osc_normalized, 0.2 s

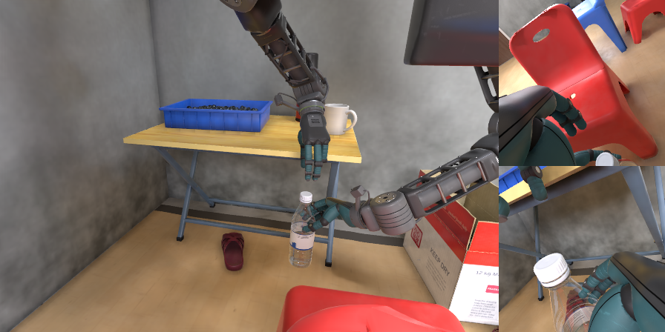R 274 -68 335, 71 41 -57, 50 -86 1, 53, tips 13 19 124, 21 87 125, 4 88 125, -13 83 121. L 285 -77 480, 0 0 -100, 63 -77 0, 70, tips 15 -4 124, 24 -89 125, 6 -89 125, -10 -40 66. Base. Camera -10 561 740, 56 -75 -34, -80 -60 0

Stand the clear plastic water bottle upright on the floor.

[-0.039, 0.002, -0.273, -0.009, 0.007, 0.166, 0.21, 0.000, 0.000, 0.000, 0.000, 0.000, 0.000, 0.000, 0.000, 0.000, 0.000, 0.000, 0.000, 0.000, 0.000, 0.053, 0.000, 0.000, 0.000, -0.46, 0.000, 0.000, 0.000, 0.000, 0.000, 0.000, 0.000, 0.000, 0.000, 0.000, 0.000, 0.000, 0.000, 0.000, 0.000]
